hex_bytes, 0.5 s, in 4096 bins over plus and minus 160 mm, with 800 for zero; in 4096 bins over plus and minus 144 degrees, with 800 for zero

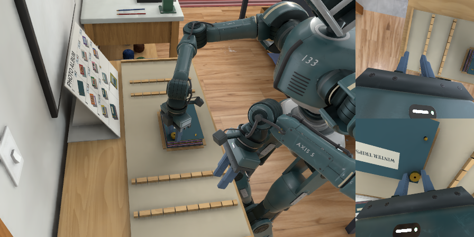R 31 821 760, -1 100 0, 60 1 -80, 33. L 143 649 457, -35 92 -18, -16 13 98, 30. Base. Camera 884, 4 70 72, 100 -5 0

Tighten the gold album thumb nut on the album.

8037FE7FD8007FB6FFFFF800800800800800800B93800800800
